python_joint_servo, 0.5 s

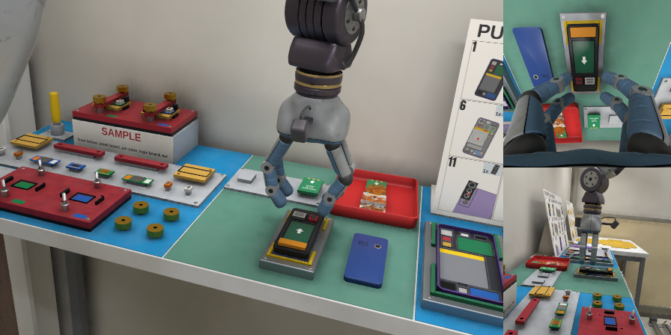R joints 20 28 111 0 41 -110, 785 -176 62, 0 0 -100, 0 100 0, 43, tips 18 -29 147, 18 29 147, -18 29 147, -18 -29 147. Torso joints 336. Camera 141 -288 391, 87 26 -41, 31 -95 6
arm.servo_j([0.351, 0.490, 1.938, -0.005, 0.715, -1.921])
arm.gripper.move(0.043)
arm.move_thumb(0.018, -0.029, 0.147)
arm.move_index(0.018, 0.029, 0.147)
arm.move_middle(-0.018, 0.029, 0.147)
arm.move_ring(-0.018, -0.029, 0.147)
torso.move(0.336)

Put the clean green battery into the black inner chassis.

arm.servo_j([0.271, 0.676, 1.591, -0.004, 0.877, -1.834])
arm.move_thumb(0.018, -0.030, 0.146)
arm.move_index(0.018, 0.030, 0.147)
arm.move_middle(-0.018, 0.030, 0.147)
